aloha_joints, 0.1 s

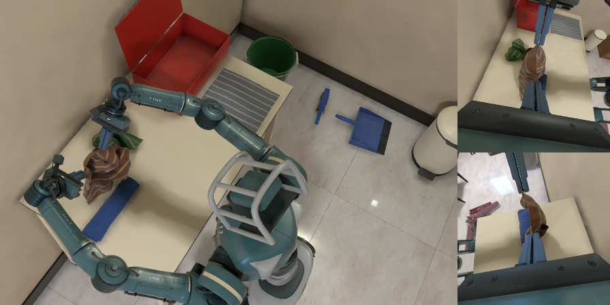R joints 105 7 -78 36 -59 89 -55, 598 11 267, -1 63 -77, 100 2 0, 2. L joints 116 28 -110 49 -26 84 -70, 592 137 269, 1 -71 -71, -100 0 -1, 2. Torso joints 262. Base. Camera -71 557 1758, 18 -44 -88, -87 -50 7
[2.027, 0.494, -1.912, 0.850, -0.459, 1.469, -1.228, 0.02, 1.837, 0.120, -1.355, 0.634, -1.026, 1.549, -0.956, 0.02, 0.262, 0.000, 0.000, 0.000]

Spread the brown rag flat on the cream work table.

[2.026, 0.502, -1.910, 0.845, -0.461, 1.481, -1.236, 0.00, 1.837, 0.121, -1.355, 0.633, -1.026, 1.550, -0.956, 0.04, 0.262, 0.000, 0.000, -0.001]
